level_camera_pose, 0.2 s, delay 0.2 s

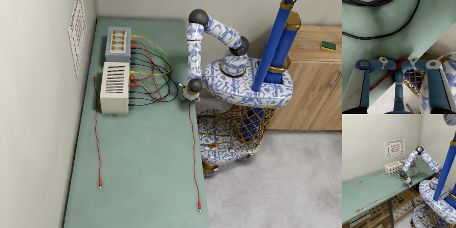R 206 1392 1332, -2 85 52, 85 -27 46, 13, tips 0 -15 132, 12 7 132, -13 7 132. Base. Camera 1397, 6 76 65, 100 -7 0
R551848583498585552585473546013t500500500i500500500m500500500 B500500500

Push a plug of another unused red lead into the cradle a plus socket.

R552849583499585553585473546006t500502498i496498498m503498497
